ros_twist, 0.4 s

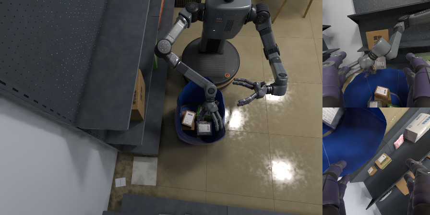R 788 -44 579, 73 9 -67, 43 70 57, 151, tips 22 -87 176, 22 87 176, -22 87 176, -22 -87 176. L 601 113 761, 12 -99 -7, -98 -11 -15, 151, tips 22 88 176, 22 -88 176, -22 -88 176, -22 88 176. Camera 1205 -256 2003, -34 -10 -94, -11 99 -7

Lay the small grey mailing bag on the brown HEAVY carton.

right_twist: {linear: {x: -0.050, y: 0.014, z: -0.137}, angular: {x: -0.34, y: -0.03, z: 0.29}}
right_gripper: {position: 0.151}
right_thumb: {thumb_x: 0.000, thumb_y: 0.000, thumb_z: 0.000}
right_index: {index_x: 0.000, index_y: 0.000, index_z: 0.000}
right_middle: {middle_x: 0.000, middle_y: 0.000, middle_z: 0.000}
right_ring: {ring_x: 0.000, ring_y: 0.000, ring_z: 0.000}
left_twist: {linear: {x: 0.000, y: 0.000, z: 0.000}, angular: {x: 0.00, y: 0.00, z: 0.00}}
left_gripper: {position: 0.151}
left_thumb: {thumb_x: 0.000, thumb_y: 0.000, thumb_z: 0.000}
left_index: {index_x: 0.000, index_y: 0.000, index_z: 0.000}
left_middle: {middle_x: 0.000, middle_y: 0.000, middle_z: 0.000}
left_ring: {ring_x: 0.000, ring_y: 0.000, ring_z: 0.000}
